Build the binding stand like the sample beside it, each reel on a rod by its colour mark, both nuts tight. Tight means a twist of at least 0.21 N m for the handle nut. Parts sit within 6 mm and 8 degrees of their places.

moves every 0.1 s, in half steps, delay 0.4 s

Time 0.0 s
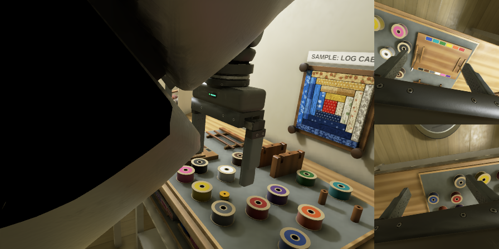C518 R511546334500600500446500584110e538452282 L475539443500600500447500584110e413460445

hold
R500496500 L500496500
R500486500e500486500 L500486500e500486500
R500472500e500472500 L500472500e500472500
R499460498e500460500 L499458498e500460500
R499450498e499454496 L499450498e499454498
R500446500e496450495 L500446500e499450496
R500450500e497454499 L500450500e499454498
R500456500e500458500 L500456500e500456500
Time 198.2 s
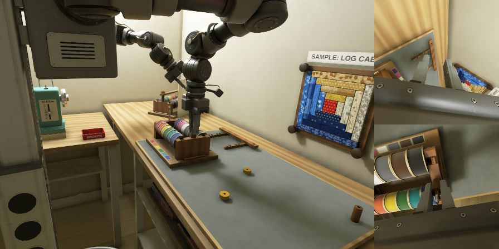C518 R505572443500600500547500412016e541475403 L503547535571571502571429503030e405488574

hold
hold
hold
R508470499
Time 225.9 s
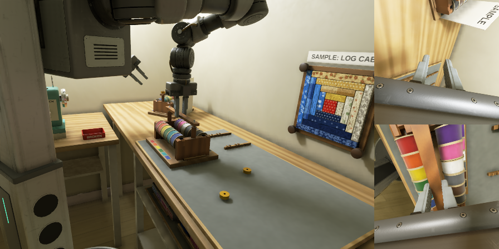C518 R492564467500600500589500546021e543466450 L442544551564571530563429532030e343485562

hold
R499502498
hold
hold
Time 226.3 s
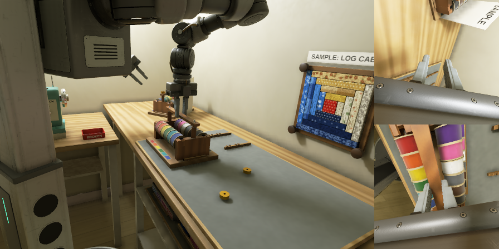C518 R492564467500600500588500547021e543467449 L442544551564571530563429532030e343485562

hold
R500502500
R500504500
R500506500
R500508500
R500508500
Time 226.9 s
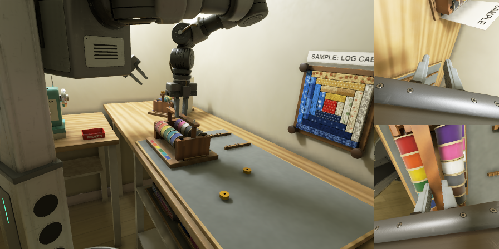C518 R492565467500600500588500547021e543467450 L442544551564571530563429532030e343485562

hold
R500500500
hold
hold
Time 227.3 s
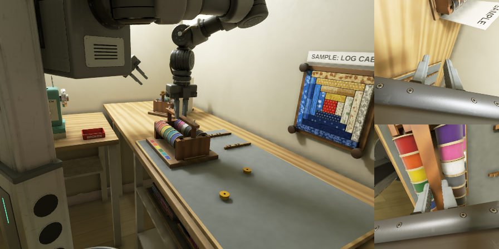C518 R492566467500600500589500547021e543469450 L442544551564571530563429532030e343485562

hold
hold
hold
R500500500500500500521
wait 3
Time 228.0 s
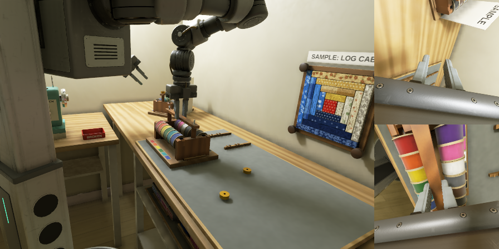C518 R492566467500600500588500547021e543469450 L442544551564571530563429532030e343485562

hold
hold
hold
R503468497
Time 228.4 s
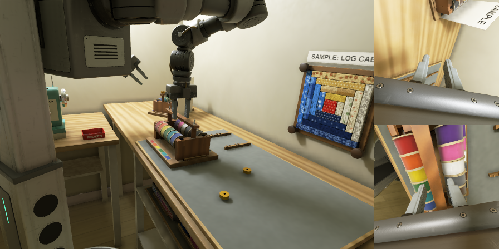C518 R492567467500600499588500547042e543469450 L442544551564571530563429532030e343485562

R513442489
R540442470502498499500
R569464447500496500500
R587488433
R595506430501498502500e553506364
R593518431500496500500
